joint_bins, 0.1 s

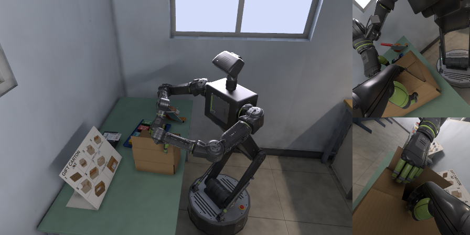R joints 57 58 -57 126 60 -69 30, 436 -161 202, 2 2 -100, 83 55 3, 4, tips 19 45 120, 21 62 125, 4 65 126, -13 66 122, -28 65 109. L joints 78 9 -73 67 109 -90 -77, 456 -39 204, 0 -1 -100, 69 72 0, 38, tips 15 -26 123, 21 -79 125, 4 -79 125, -13 -80 122, -27 -82 110. Torso joints 425. Base. Camera 981 902 1177, -44 -70 -57, -84 54 -1

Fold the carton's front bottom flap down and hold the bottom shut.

128 128 128 128 128 128 128 54 127 126 128 128 128 128 128 127 128 128 127 127 128 128 128 131 128 130 126 130 124 129 127 128 128 128 128 128 128 128 128 128 128 128 128 128 128 128 128 128 128 128
